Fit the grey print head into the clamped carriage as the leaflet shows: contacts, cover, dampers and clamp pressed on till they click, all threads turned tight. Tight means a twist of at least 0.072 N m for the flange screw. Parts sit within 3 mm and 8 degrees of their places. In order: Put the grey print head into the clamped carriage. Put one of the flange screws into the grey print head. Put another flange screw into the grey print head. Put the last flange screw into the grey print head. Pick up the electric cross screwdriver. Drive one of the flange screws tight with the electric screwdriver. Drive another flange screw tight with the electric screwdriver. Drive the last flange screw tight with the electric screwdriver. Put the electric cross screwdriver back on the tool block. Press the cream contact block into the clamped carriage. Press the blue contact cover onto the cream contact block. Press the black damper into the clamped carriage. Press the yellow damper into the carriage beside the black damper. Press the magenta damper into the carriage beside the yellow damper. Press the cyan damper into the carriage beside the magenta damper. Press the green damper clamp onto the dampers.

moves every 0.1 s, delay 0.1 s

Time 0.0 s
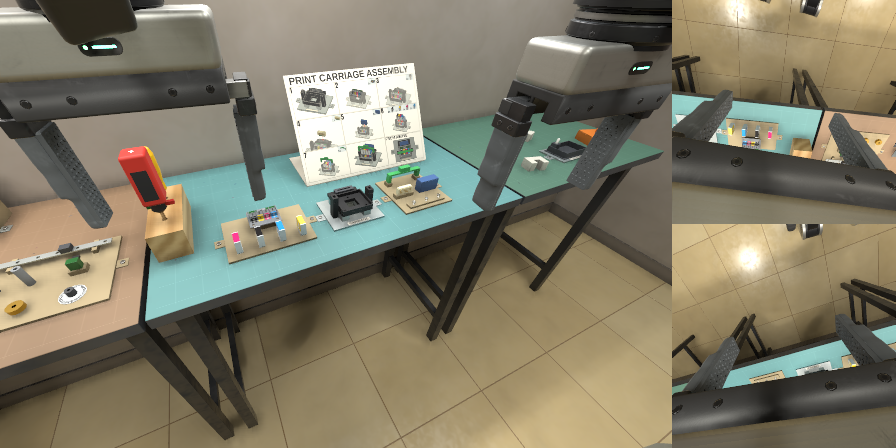C541 R550546306500600500405500469110e610495267 L469541294500600500405500469110e406503263

hold
B503500495
B509500484
B518499469
B527499454
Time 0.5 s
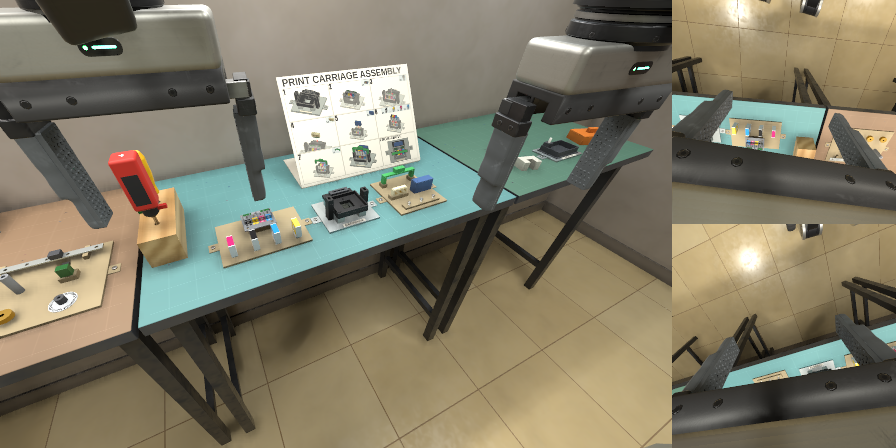C540 R550546306500600500405500469110e610495267 L469541294500600500405500469110e406503263

R501501501 L501501502 B534499442
B538498435
R501500500 B540497432
B539497433
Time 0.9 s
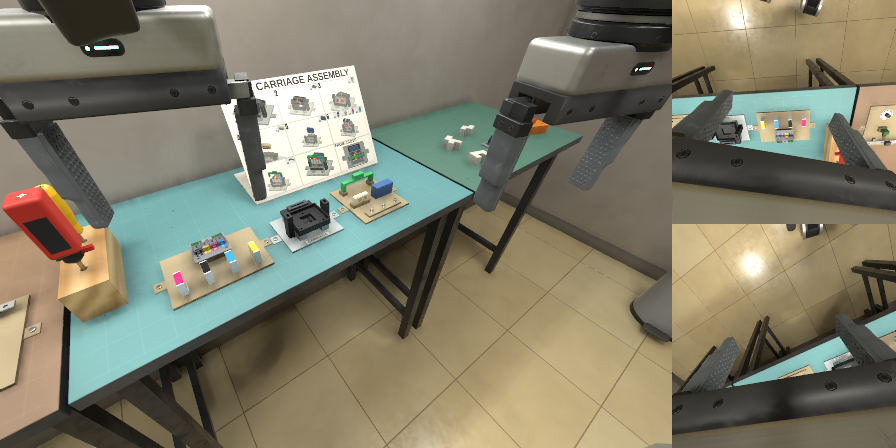C541 R550546305500600500405500469110e610495267 L469541294500600500405500469110e406503258

B536498437
B531498446
L500499499 B524499457
B516500471
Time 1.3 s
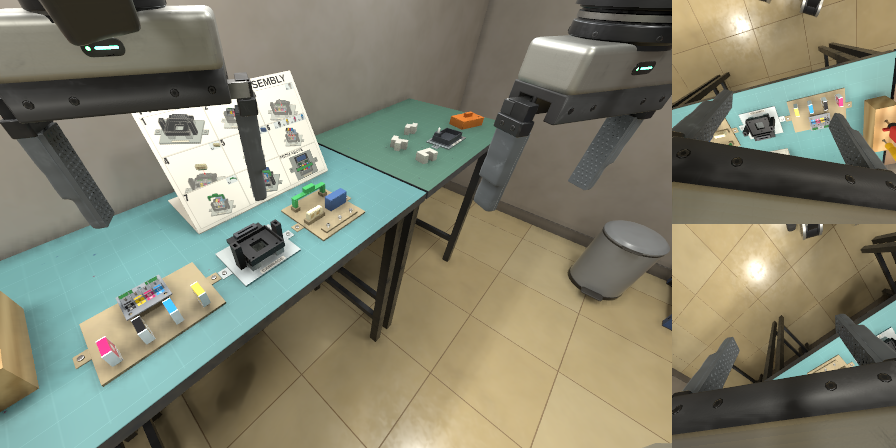C541 R550546305500600500405500469110e610495266 L469541294500600500405500469110e406503263

R499500499 B508500487
L499499498 B508500505
B518500524
R498500502 L498501501 B534501540
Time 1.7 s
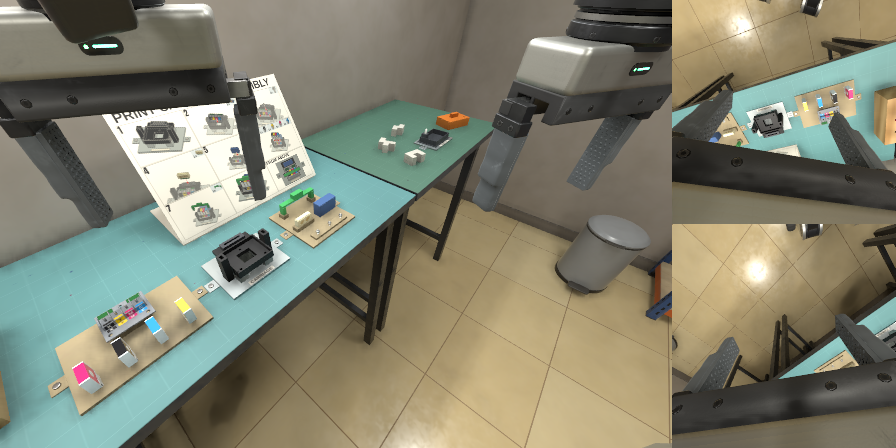C540 R550546306500600500405500469110e611495265 L469541294500600500405500469110e406503264

B547502552
B554503558
B553503558
B546502551
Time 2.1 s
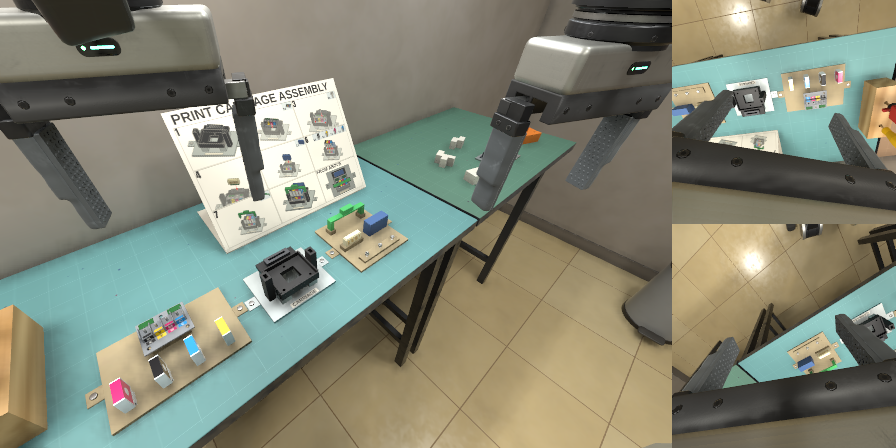C541 R549546306500600500405500469110e610495266 L469541294500600500405500469110e406503262

B535501539
B520501523
hold
R502499497
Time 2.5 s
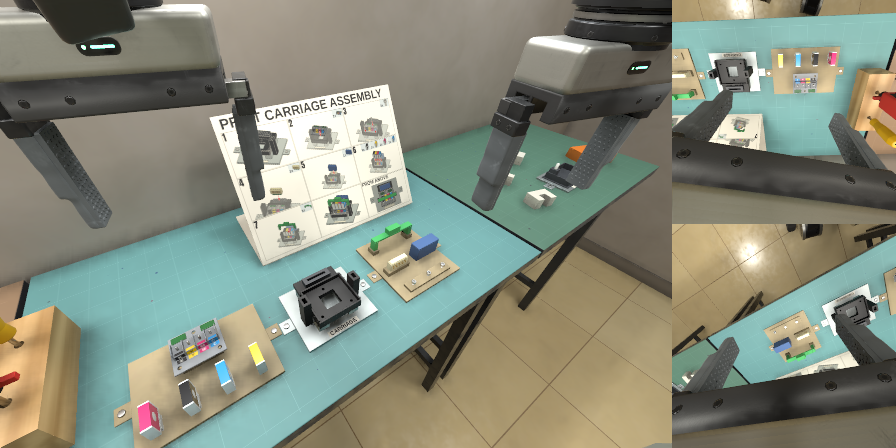C541 R549546306500600500405500469110e610495266 L469541294500600500405500469110e406503262

L502499498
hold
hold
hold
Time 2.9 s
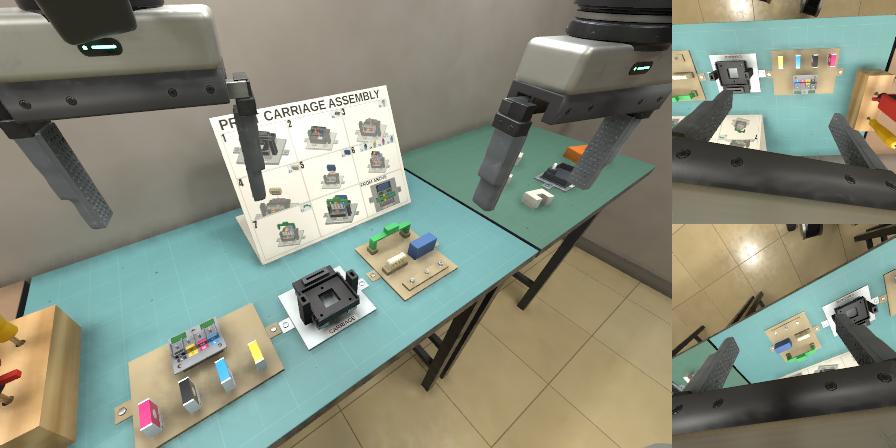C541 R550546306500600500405500469110e610495266 L469541294500600500405500469110e406503263

hold
hold
hold
hold
R502500502500501501500
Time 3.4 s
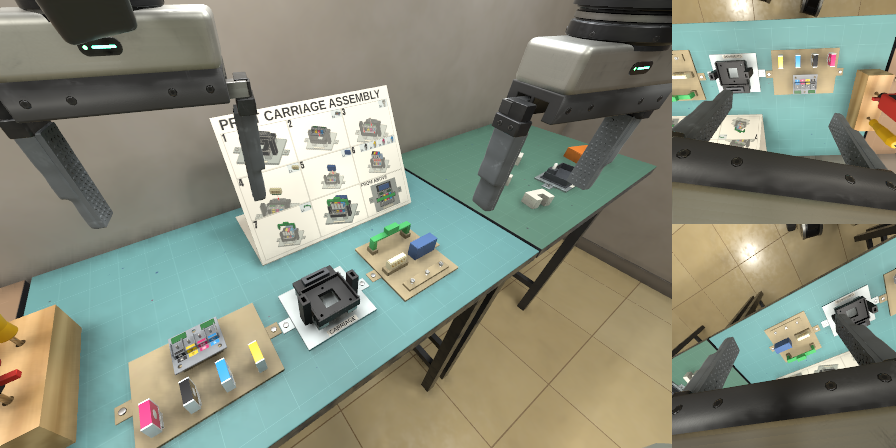C541 R550546306500600500405500469110e610495267 L469541294500600500405500469110e406503263

R505500504501502501500
R508500506501502502500e505505495
R510500507501503503500e506506493
R512501509501504504500e508509493
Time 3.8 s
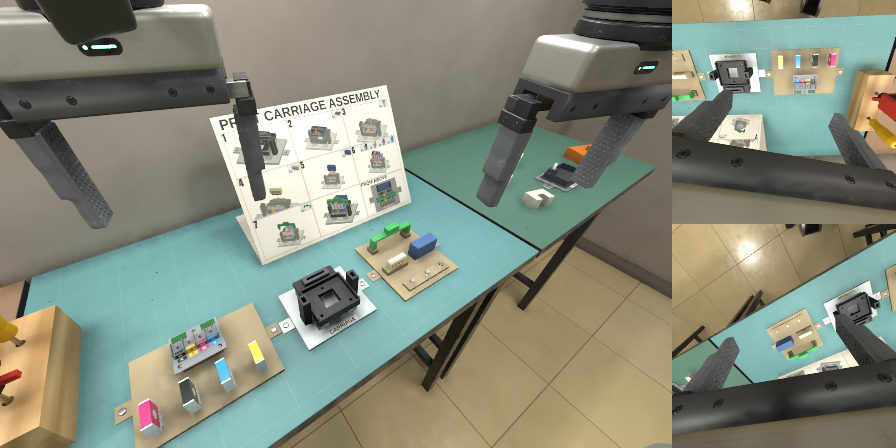C541 R552546307498600501404498471110e612497266 L469541294500600500405500469110e406503263

R514502510501504504500e510511493
R516504511502504505500e511514493
R518505512502505505500e512517493
R519507513501505506500e511519494
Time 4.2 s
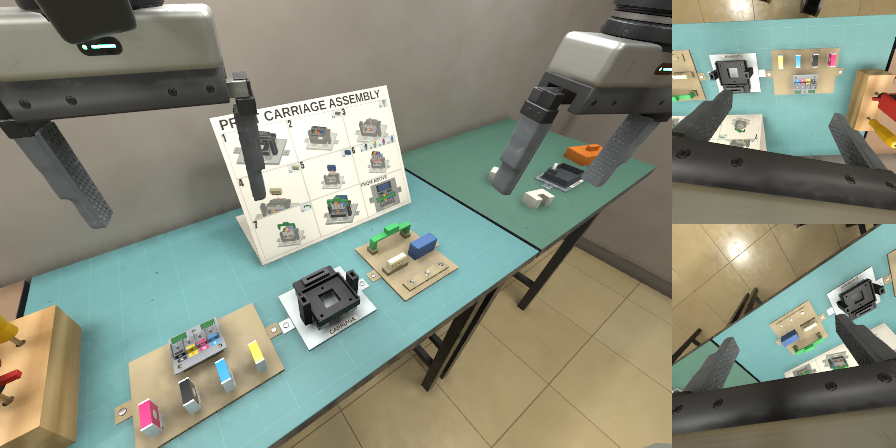C541 R559547312490599504403491478110e617504262 L469541294500600500405500469110e406503263

R519510514501504506500e510521495
R518513514501504506500e510523496
R517516514500503506500e509524500
R515518514500502506500e508525502
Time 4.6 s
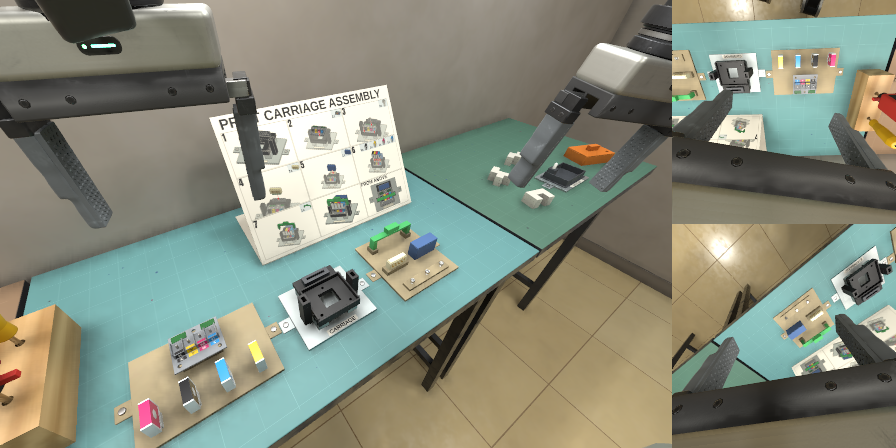C541 R566551318482598505403483484110e621511260 L469541294500600500405500469110e406503263

R513521514500501505500e507526503
R510524514499500505500e505527506
R506526514499499504500e503526509
R502527515499497503500e501525513
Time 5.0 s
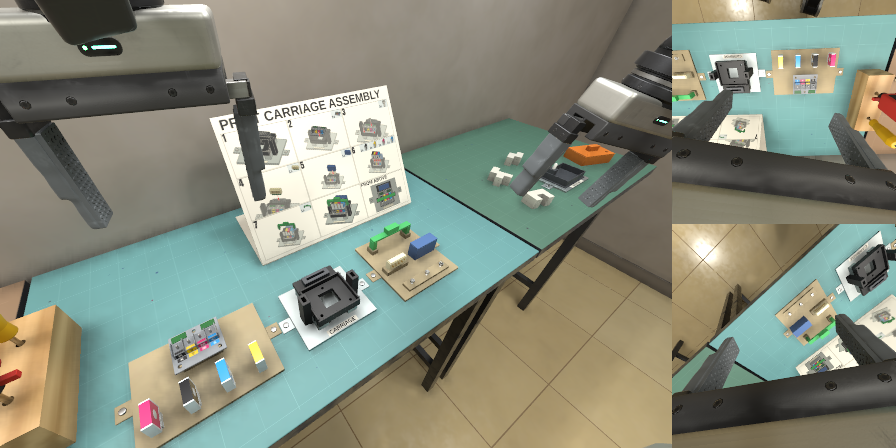C541 R572561325472596505405473485110e624526263 L469541294500600500405500469110e406503263

R499527515499496502500e499523516
R496527515499495501500e498520517
R493526514499494500500e495518519
R491524514500493498500e493516520
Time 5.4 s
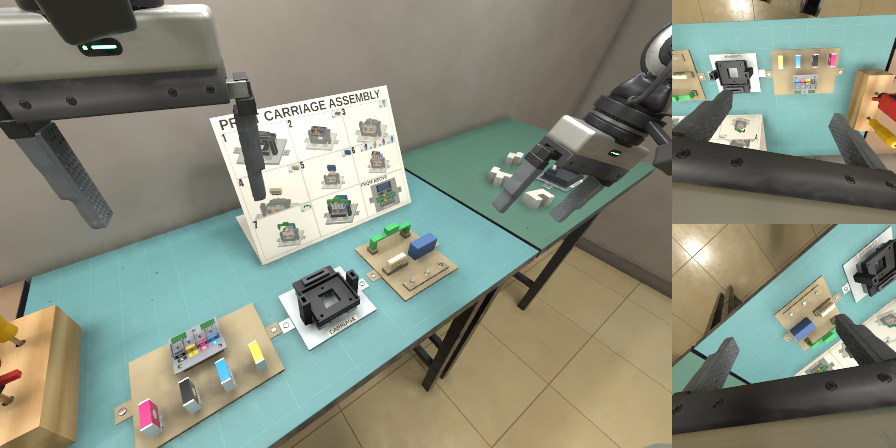C541 R571572331469595502407470480110e623533268 L469541294500600500405500469110e406503263

R491523514500492497500e492514522
R491521514500492496500e491507521 Le499498499
R491518514501492495500e491503521
R491516515502491493500e489500522 Le500500499
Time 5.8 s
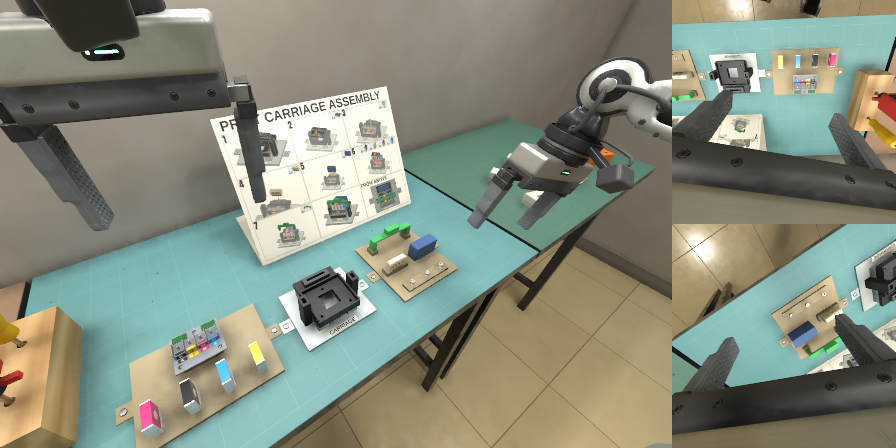C541 R567583337473596497409474469110e619540280 L469541294500600500405500469110e406503263

R492514513501491493500e489499521
R495510512501492493500e490497518
R497508512502493493500e491495516
R499506511502494493500e491493513 Le500501500
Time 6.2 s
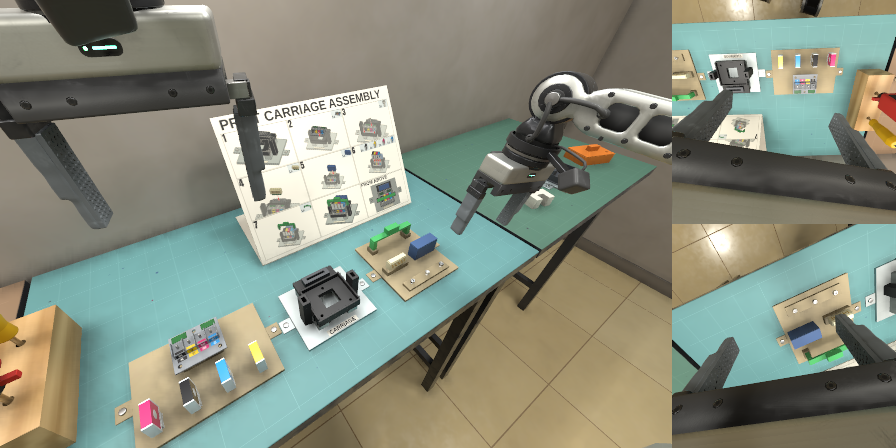C541 R564589344484599496412484456110e614539288 L469541294500600500405500469110e406503263

R500504510502494493500e491494512
R500502510502495493500e492494509
R501502508502496494500e493493507
R502501506502497495500e495495506
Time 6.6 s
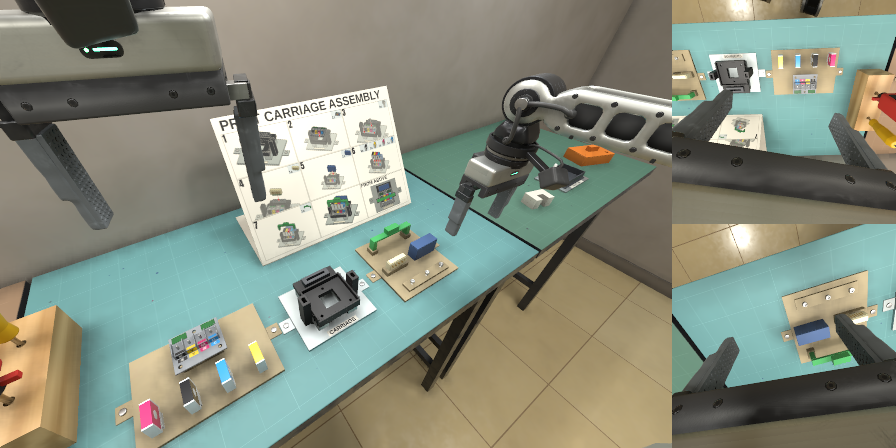C541 R564591348495600498415495448110e610536292 L469541294500600500405500469110e406503263

R501500505501498497500e497497503
R501500504501499498500e498497502
hold
hold
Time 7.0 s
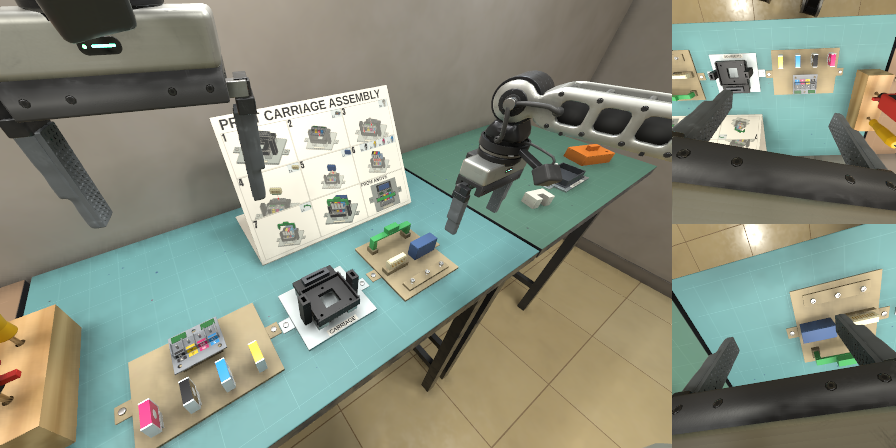C541 R564590350500600500416500446110e609534293 L469541294500600500405500469110e406503262

hold
R500516499499499500460 L495505501500495500500
R500531499499499500460 L490511503500489500500
R500535499500500499460 L487516504500485500500
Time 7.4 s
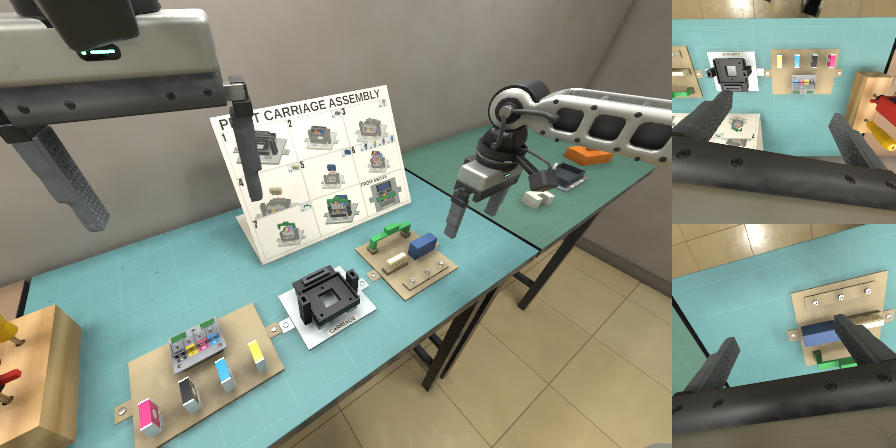C541 R564597350500600499416500445077e609536294 L467543294500600500408500462110e404504262

R500530500500500500460 L486518504500483500492
R500517500500500500460 L486518503500482500500
R500505500500500500480 L487519504500482500481
L488520504500482500500
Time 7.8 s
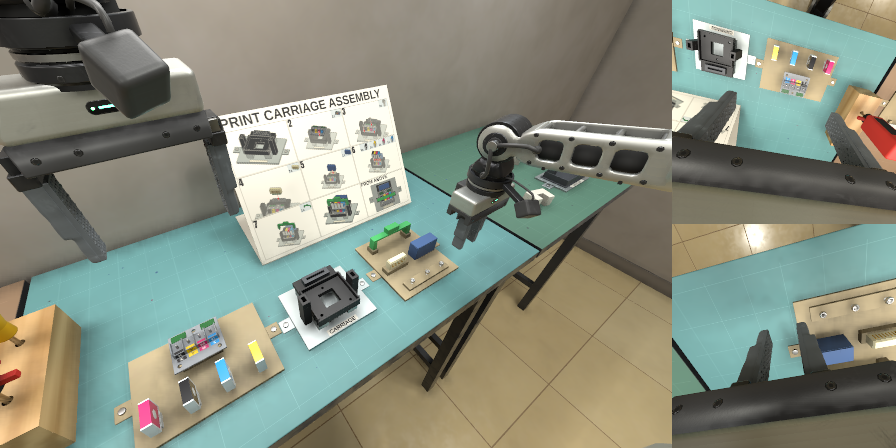C541 R564605350500600499416500445019e608538294 L461550296500600500419500441091e400506260

L488520503500482500489
L489520503500482500500
L489520503500482500489
L490521502500483500500
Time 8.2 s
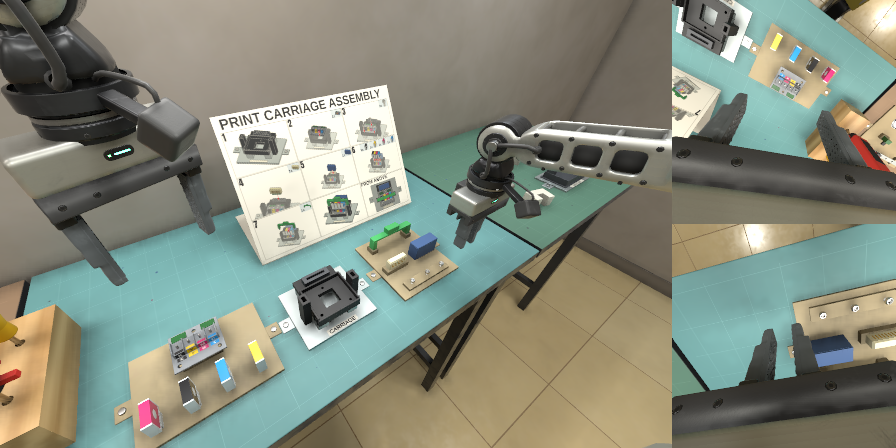C541 R564605350500600499416500445019e609538294 L456559297500600500439500421069e396510258

L490521502500483500489
L491521503500482500500e495505497
L492522503500482500489e496504498
L493522502500482500500
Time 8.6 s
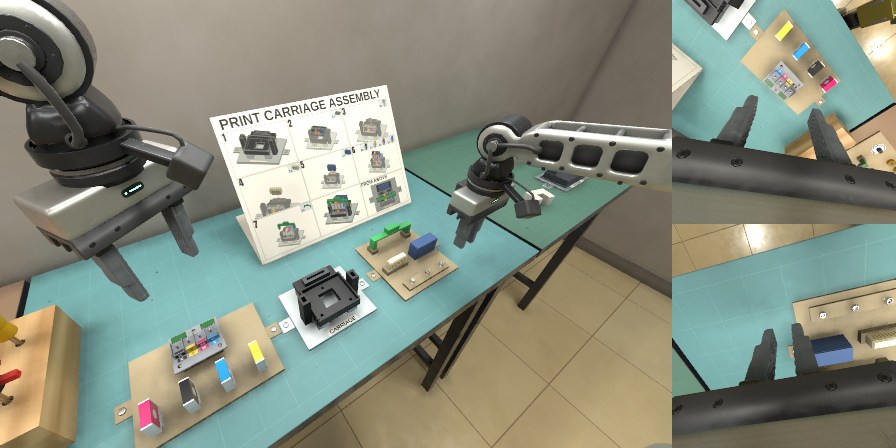C541 R564605350500600499416500445019e609538294 L452570299500600500465500406047e393514257

L493522502500482500490
L494522502500483500500
L494523501500483500500
L494523501500482500500
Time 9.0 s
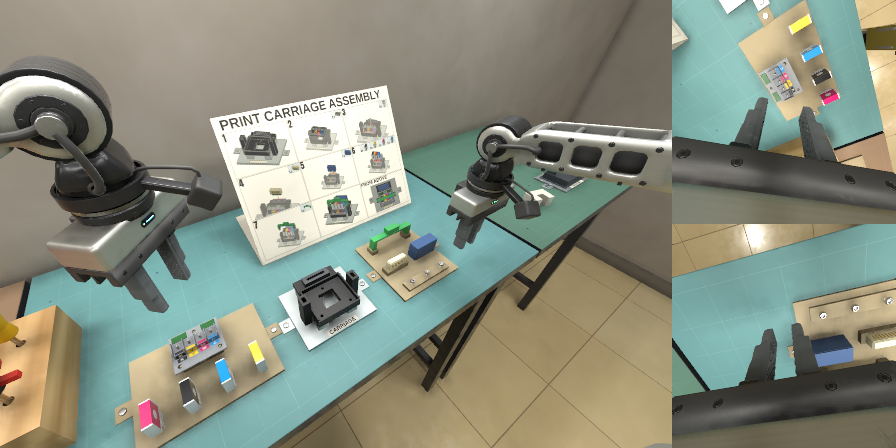C541 R564606350500600499416500445019e608538294 L449580299500600500492500400037e391518256

L495523501500482500500
L496522501500482500500
L497523501500482500500
L497523501500483500500
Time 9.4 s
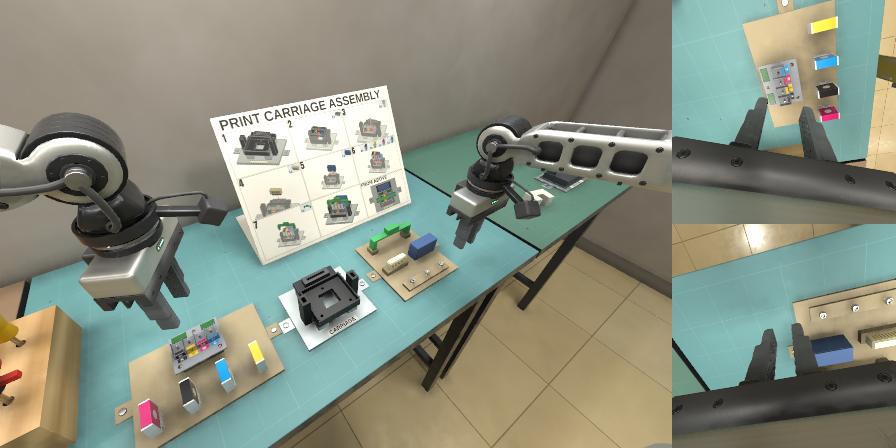C541 R564606350500600499416500445019e608538294 L447591300500600500520500402037e390523257

L498523501500483500500
L498523501501482500500e502505503
L499522500501483500500e502506503
L500518500500486500500
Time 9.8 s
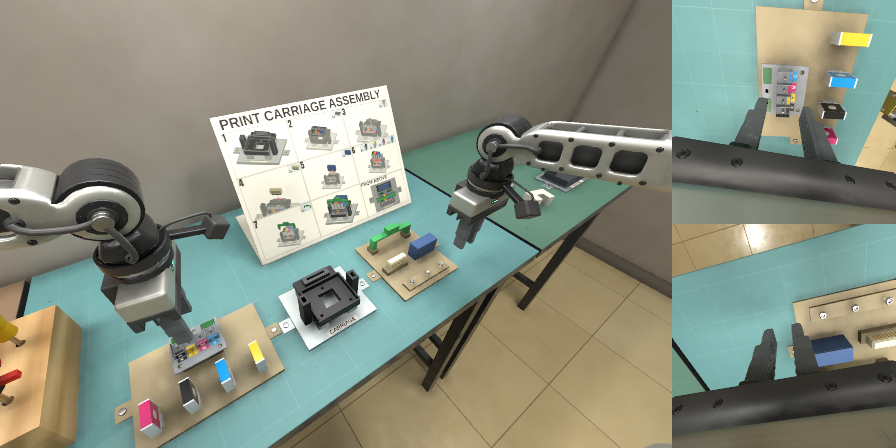C541 R564605350500600499416500445019e608538294 L446600300500600500545500411037e390526258

L499515500500489500500
L499508500500494500500
L500502500
hold
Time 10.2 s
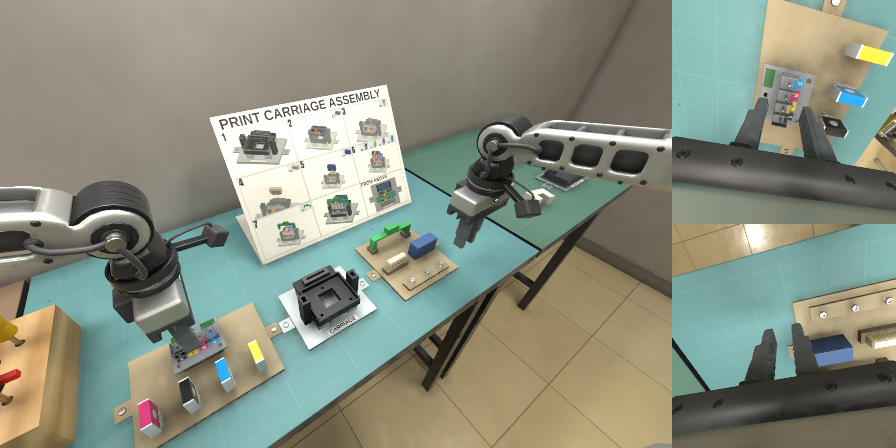C541 R564605350500600499416500445019e609538294 L446604300500600500554500416037e391528259

L500500500500500500500
L500502500
L501511500
L501520500
L500517499
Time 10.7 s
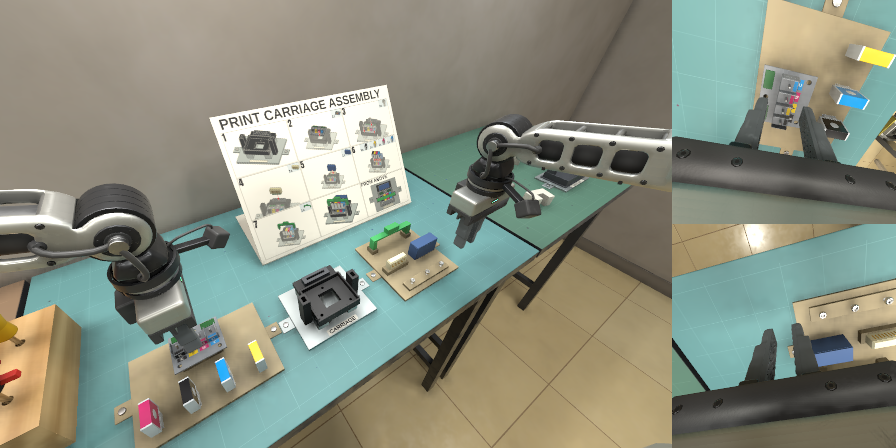C541 R564605350500600499416500445019e609538294 L446608300500600500555500416037e391531260

L500507500
L500502500
hold
L500500500
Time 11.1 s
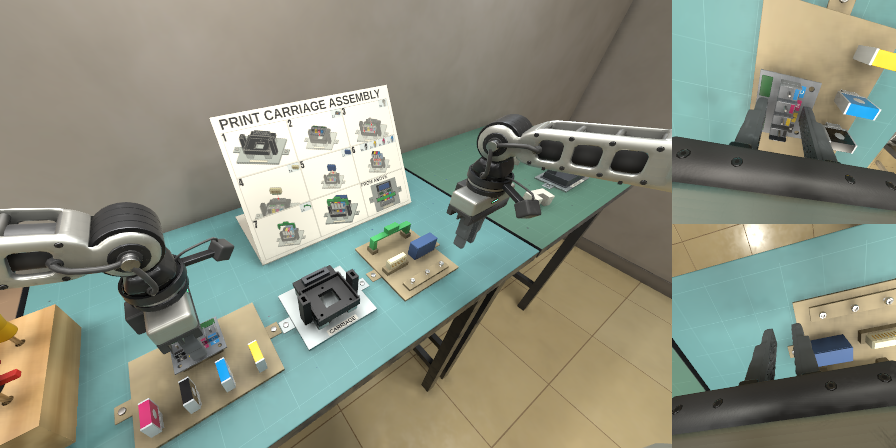C541 R564605350500600499416500445019e609538294 L446611300500600500554500416037e391532260

L500499500500500500463
hold
L500500500
hold
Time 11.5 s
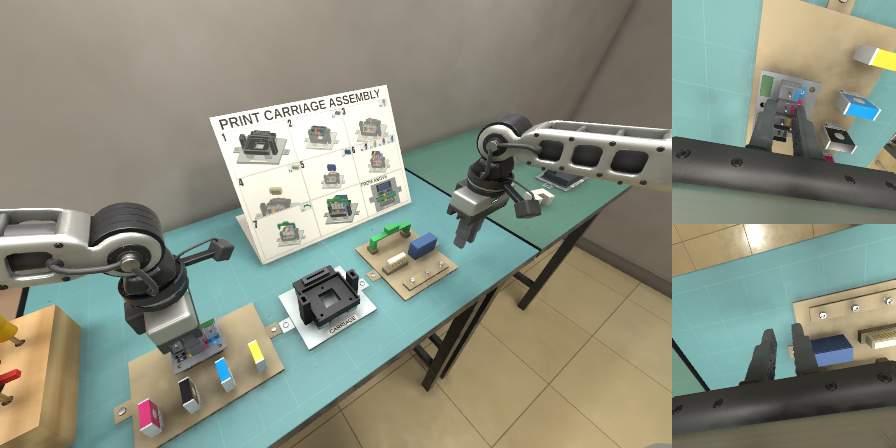C541 R564605350500600499416500445019e609538294 L446611300500600500554500416019e391532260

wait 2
L500489500
L502477501
L513471505
L525470509
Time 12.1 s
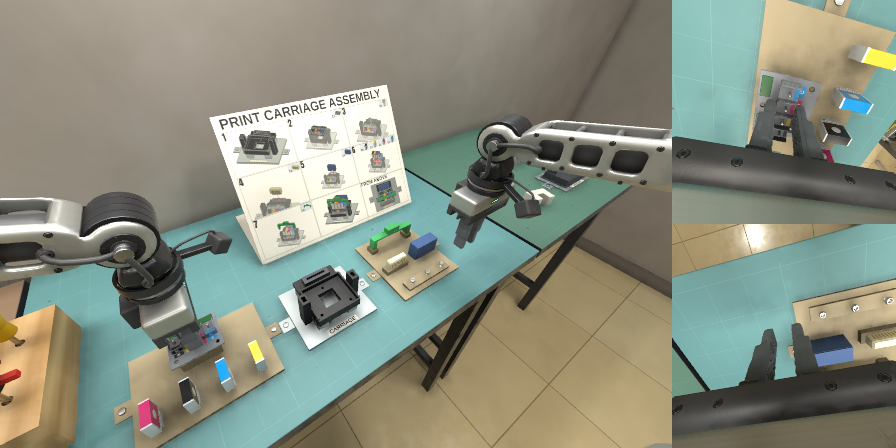C541 R564605350500600499416500445019e609538294 L447606300500600500555500416019e391529259

L536474514
L542479517e534487527
L546484518
L548488519
